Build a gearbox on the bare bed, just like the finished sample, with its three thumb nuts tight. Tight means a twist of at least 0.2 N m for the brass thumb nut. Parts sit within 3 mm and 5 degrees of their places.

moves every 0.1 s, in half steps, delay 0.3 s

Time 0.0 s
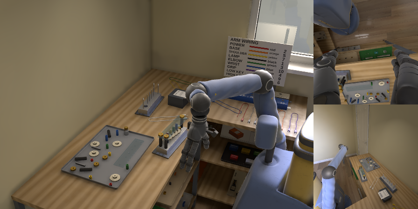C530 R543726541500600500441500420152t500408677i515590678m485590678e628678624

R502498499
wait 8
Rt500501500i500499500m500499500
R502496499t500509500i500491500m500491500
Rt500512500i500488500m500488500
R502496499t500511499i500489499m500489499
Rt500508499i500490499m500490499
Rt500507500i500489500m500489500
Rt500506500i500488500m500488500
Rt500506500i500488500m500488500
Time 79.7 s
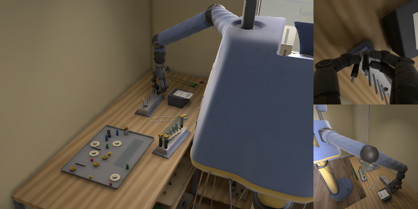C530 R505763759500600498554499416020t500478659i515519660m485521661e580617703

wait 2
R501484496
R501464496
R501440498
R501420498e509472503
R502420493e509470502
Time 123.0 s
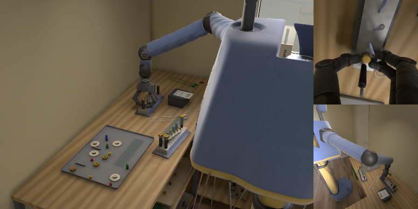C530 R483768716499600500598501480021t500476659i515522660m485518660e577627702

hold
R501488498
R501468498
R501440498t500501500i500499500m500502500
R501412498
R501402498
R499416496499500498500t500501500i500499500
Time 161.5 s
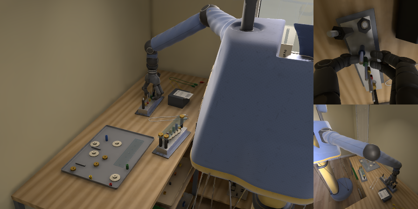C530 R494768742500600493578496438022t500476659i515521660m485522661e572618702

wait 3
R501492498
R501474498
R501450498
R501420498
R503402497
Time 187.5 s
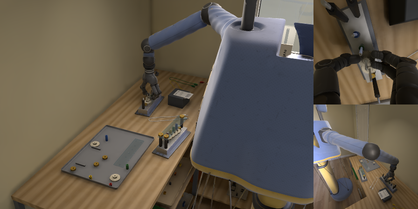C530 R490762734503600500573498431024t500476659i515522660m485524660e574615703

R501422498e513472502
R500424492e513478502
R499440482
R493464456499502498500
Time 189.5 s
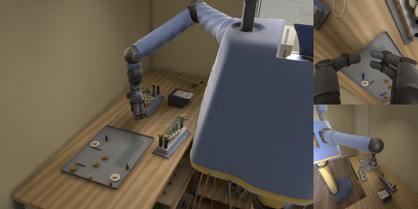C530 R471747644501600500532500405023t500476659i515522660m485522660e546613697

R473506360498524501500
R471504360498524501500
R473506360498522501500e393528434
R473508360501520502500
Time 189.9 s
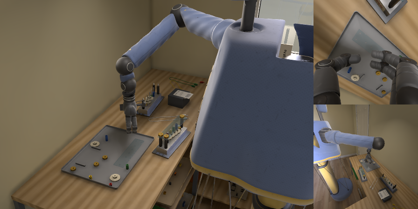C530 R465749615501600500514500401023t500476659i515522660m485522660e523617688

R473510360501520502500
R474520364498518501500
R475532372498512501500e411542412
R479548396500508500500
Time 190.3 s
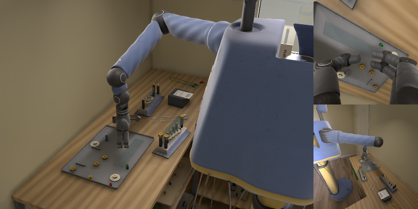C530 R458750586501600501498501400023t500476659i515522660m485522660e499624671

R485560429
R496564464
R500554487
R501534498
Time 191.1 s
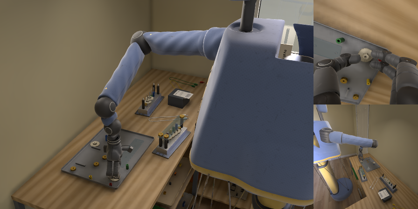C530 R453769559501600500489500401023t500476659i515522660m485522660e483640652

hold
hold
hold
R500510500
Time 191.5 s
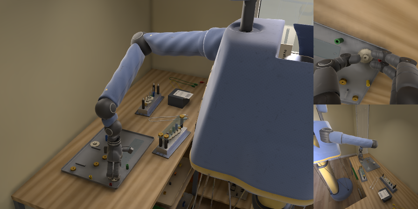C530 R453769559501600500489500401023t500476659i515522660m485522660e483640652

R498522501
R500526500
R502520499
R504514499
R501506498e500500500
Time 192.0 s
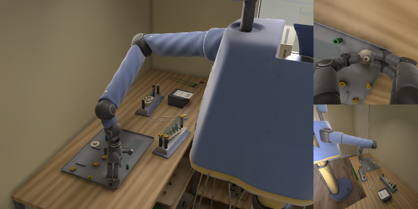C530 R452773560501600500489500401023t500476659i515522660m485522660e483642652

hold
hold
hold
hold
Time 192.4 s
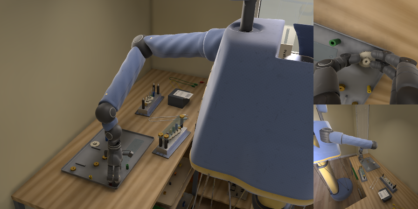C530 R453775560501600500489500401023t500476659i515522660m485522660e483643652

Rt500504500i500496500m500496500
Rt500505500i500495500m500495500
Ri500495500m500495500
Rt500503500i500495500m500495500
Rt500503500i500495500m500495500
Rt500498500i500495500m500501500
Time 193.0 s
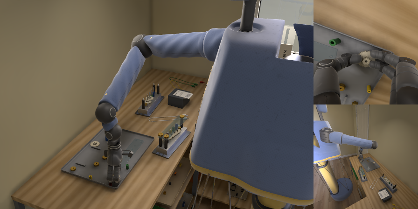C530 R453775560501600500489500401017t500479659i515519660m485519660e483643652

Ri500495500m500501500
Ri500495500
Ri500495500
Rt500503499i500500499m500498499
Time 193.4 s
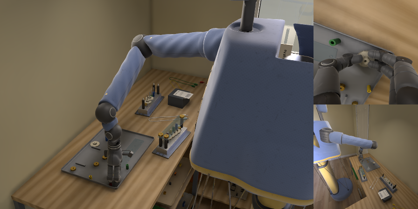C530 R453775560501600500489500401011t500481659i515513660m485517661e483643652

Rt500505499i500499499m500496499
Rt500507498i500498498m500495498
Rt500505498i500498499
R501494498t500505498i500498499m500495498
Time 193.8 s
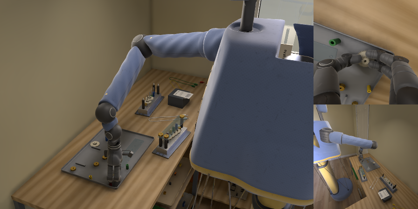C530 R453775560501600500489500401010t500480658i515509660m485517660e483643652

R501476498m500494498
R501456498i500499500
R502432501i500498500m500493497
R502418508
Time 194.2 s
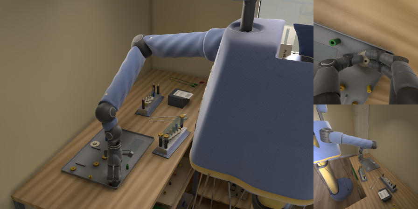C530 R453775560501600500489500401006t500483658i515507658m485517660e483642652

R505418532e523442541
R514432562500498500500e542440556
R522448594500494500500
R528462615499488498500
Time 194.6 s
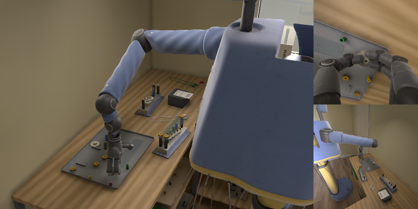C530 R453761561500600500489500401005t500483658i515505658m485517661e485632657

R530474629499484498500
R530484631502482499500e609470585
R530490629502482499500e608472574
R530490629502480499500e610472568
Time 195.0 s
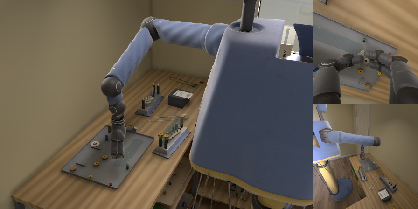C530 R458751582500600499495499400005t500483658i515505658m485517661e503623675

R530490629502478499500e612474563
R530488631502478499500e615480556
R530488631502478499500e612484548
R530490631502478499500e608482541
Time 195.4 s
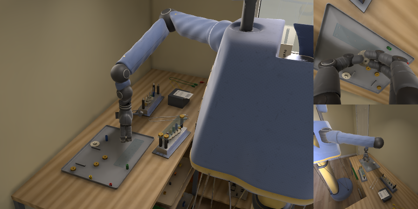C530 R464749610500600499510499400005t500483658i515505658m485517661e526617689

R528490629502476499500e604482536
R528488629502476499500e596480528
R530490629502476499500e594486522
R530488631502476499500e589490518
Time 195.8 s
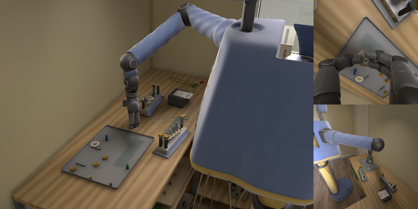C530 R470747638500600500526499403005t500483658i515505658m485517661e549613698

R533490632502476499500e579492514
R530490631502476499500e568490511
R528486629502476501500e563490508
R530488629502478501500
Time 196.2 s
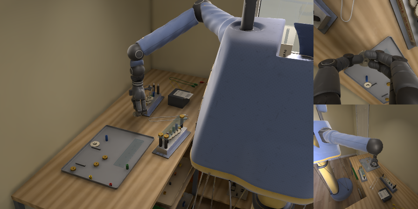C530 R476746663501600499541499409005t500483658i515505658m485517661e564611701

R530490631502480499500
R530490629502480499500
R530488629502480499500e523494501
R530488629502482501500e515492500
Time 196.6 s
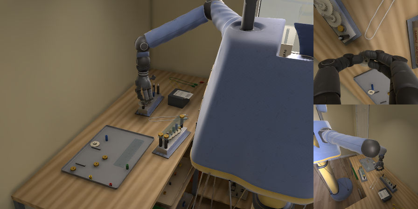C530 R483744694500600499558499418005t500483658i515505658m485517661e580609703

R529490627502484501500
R529496621504486499500
R523506599504490499500
R515512573
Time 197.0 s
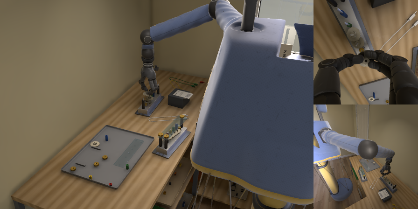C530 R489742722500600499568499427005t500483658i515505658m485517661e585607703

R508520539
R503522512
R501514498
R501502496
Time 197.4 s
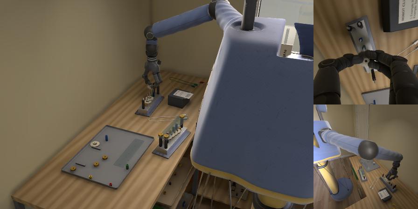C530 R494745742501600499573499431005t500483658i515505658m485517661e582609703

hold
hold
Rt500504499m500492496
hold
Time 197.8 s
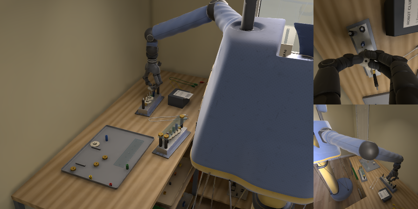C530 R494748743501600500573499431005t500483658i515505658m485517661e582610703

hold
R501500496497500497500
R501504496494500493500
R499506496494500493500
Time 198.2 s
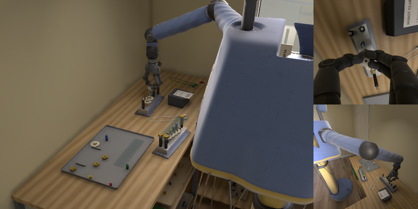C530 R494748743501600500572500431005t500483659i515505658m485517661e582610703

R499508498
R501514498
R503522497e480512497
R501530496e474514497
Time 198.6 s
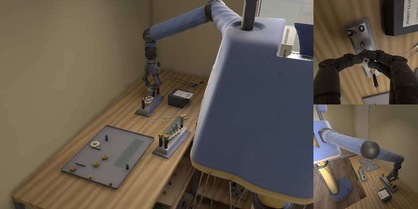C530 R493750743504600497572495431005t500483659i515505658m485517661e577611703

R501536496e474520497
R501530498e478518496
R501520498
R501506498
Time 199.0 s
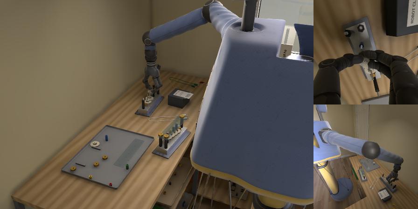C530 R494756742504600497572494431005t500483659i515505658m485517661e574613703

hold
hold
hold
R501498498
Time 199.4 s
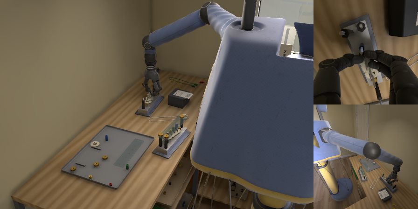C530 R494760743504600497572495431005t500483659i515505658m485517661e573614702

Rt500502499m500496498
Rt500499500m500499500
Rt500498500i500502500m500501500
Rt500497500i500503500m500503500
Rt500496500i500505500m500504500
Rt500492502i500513501m500508500
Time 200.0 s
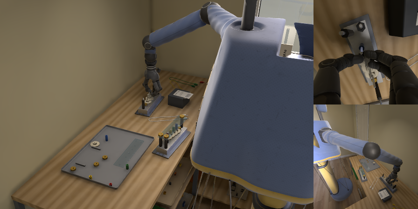C530 R494760743504600497572495431005t500483659i515505658m485517661e573614702

Rt500492501i500514501m500508499
Rt500492501i500511501m500507499
hold
R501498498m500498500
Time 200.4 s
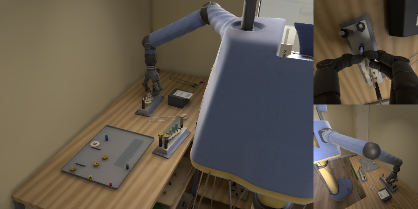C530 R494760743504600497572495431017t500478659i515514659m485522660e573614702

Rt500498500m500495500
Rt500499500
Rt500501500m500501500
Rt500504500i500499500m500501500
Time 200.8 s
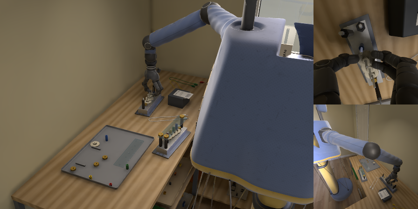C530 R494760743504600497572495431029t500472658i515521660m485526660e573614702

R501486498t500506498i500497499m500500499
R501466498t500506498m500498499
R501444498t500505499i500497499m500497499
R501428498
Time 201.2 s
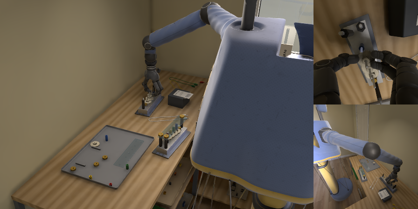C530 R494760743504600497572495431026t500474658i515521660m485524660e573614702

R497430490t500498502i500503501m500499501
R490446482
R475468459
R457480433500504500500e474494497
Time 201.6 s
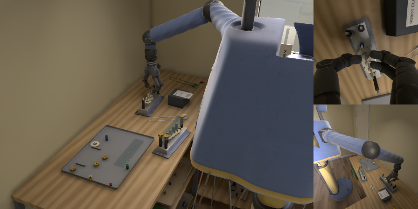C530 R494749743504600497572495431017t500480657i515518659m485522659e578609703

R442490409500508500500e462498497
R433496393500512500500e453502497
R428500384500514500500e444508496
R428502384500514500500e438508493
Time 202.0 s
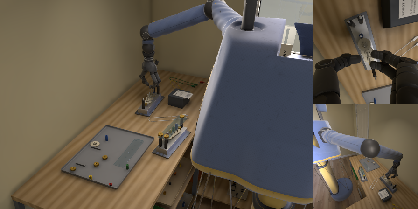C530 R488743735504600497572495430022t500477658i515521660m485522660e577608703

R428504384501516502500e434506488
R428504384501518502500
R428504384501518502500
R428502384501518502500
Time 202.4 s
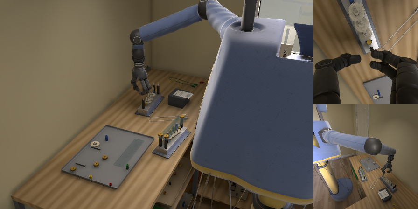C530 R474743712504600498565496424022t500477658i515522660m485522660e567608702

R428502384501518502500e419514480
R428502384501518502500e413512476
R428504384501518502500e412518472
R427504382501518502500e411518466
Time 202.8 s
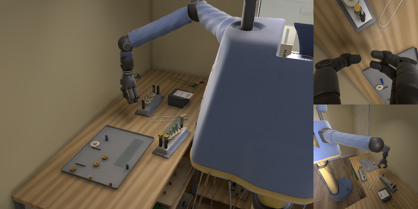C530 R458745688502600499554498416022t500477658i515522660m485522660e553610699

R430504383500516500500e407522461
R428502384501516502500e410520458
R429510386501514502500e409526452
R429516386501512502500e404528445
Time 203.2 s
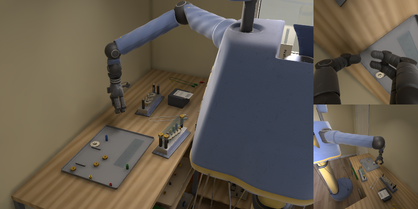C530 R440747661502600500541499409022t500477658i515522660m485522660e529613691

R436528396501510502500e410532443
R449546411e428544448
R465560437e446546458
R480570466499502502500
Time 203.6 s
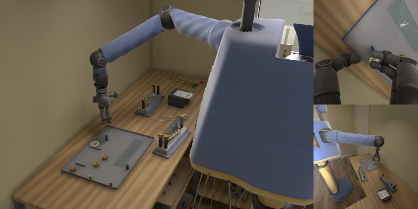C530 R425750638501600500532500405022t500477658i515522660m485522660e509618679

R494568487
R501550498
R502532499
R502514499
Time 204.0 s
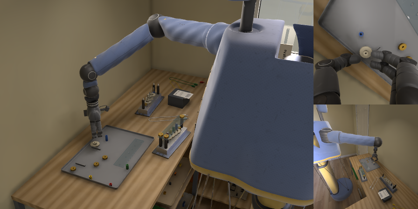C530 R418763627501600500529500404022t500477658i515522660m485522660e501627673

hold
R501498498
hold
hold
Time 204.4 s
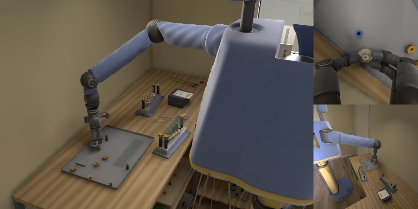C530 R418770627500600500529500404022t500477658i515522660m485522660e501630672

hold
R499508498
R498518501
R500522500
R499518498
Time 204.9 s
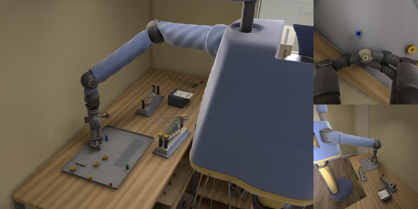C530 R418770627500600500529500404022t500477658i515522660m485522660e501631672

R501512496
hold
R501498498
hold
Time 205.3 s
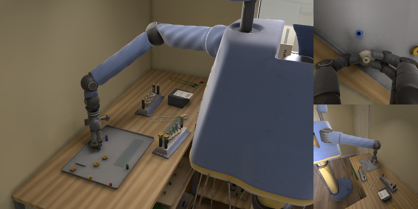C530 R418774627500600500529500404022t500477658i515522660m485522660e500633671

Rm500501501
hold
Rt500505500i500496500m500497501
Rm500496500
Ri500496500m500496500
Rt500503500i500496500m500495500
Rt500503500i500496500
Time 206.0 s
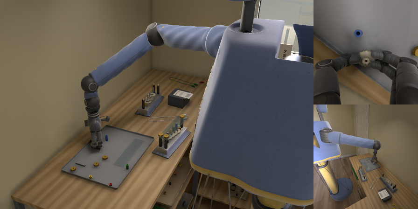C530 R418775627500600499529500404021t500478659i515521660m485521660e500634671

Rt500498500i500496500m500501500
Ri500496500
Ri500496501
Ri500496500
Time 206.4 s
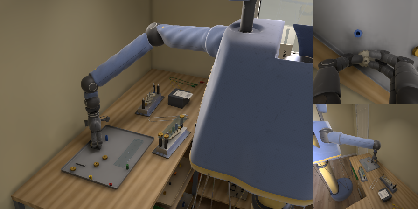C530 R418775627500600500529500404012t500482659i515516660m485517660e500634671

Ri500495500
Rt500501500i500499500
Rt500504499i500499499m500498500
Rt500506498i500499498m500497499
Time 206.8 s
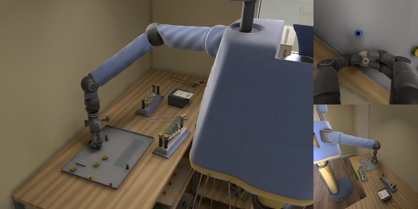C530 R418775627500600500529500404012t500480659i515511660m485518660e500634671

Rt500504498i500499499
Rm500497499
Rt500502499i500499500
Rm500496499
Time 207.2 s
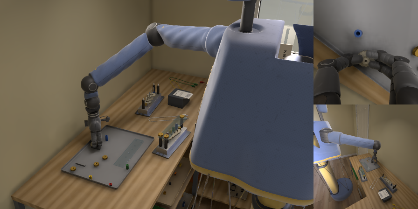C530 R418775627500600500529500404008t500483658i515509659m485518660e500634671

hold
Ri500499500
Rt500503499
R501494498i500499500m500496498
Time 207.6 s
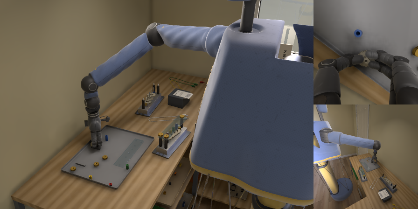C530 R418775627500600500529500404007t500483658i515508659m485518660e500634671

R501476498i500499500m500495498
R501452498t500503499i500499500
R502422499i500499500e503458510
R505406503t500504499i500499500e506446513
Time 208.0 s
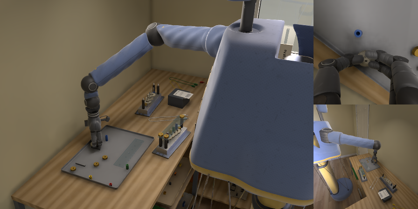C530 R418775627500600500529500404006t500484658i515507659m485518660e500634671

R514406519m500494497e519448522
R528424540499498498500e534458532
R546440572499494498500t500504498i500499499m500493497e557462544
R562454596499492498500
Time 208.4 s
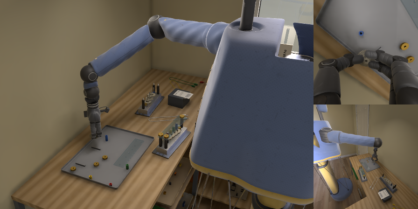C530 R419757629500600500529500404005t500484658i515506659m485518660e504622675

R571468612500488500500
R578484617500484500500
R576486617502482499500
R574488616501482498500
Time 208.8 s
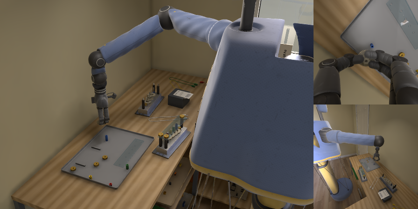C530 R430747647500600500535500406005t500484658i515505658m485518660e521615686

R573490614499480498500
R576490617500480500500e586478531
R579490618502480499500e581478526
R576488615502480499500e578486523
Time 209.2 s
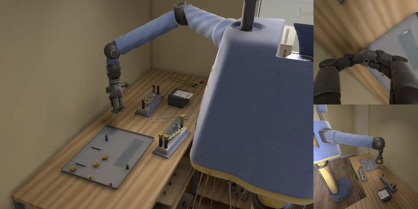C530 R446745672500600499548499412005t500484658i515505658m485518660e541613696

R576490615502478499500e577496519
R576490617502478499500e571496514
R576490615502480499500e564494510
R575490618502482499500e559498510
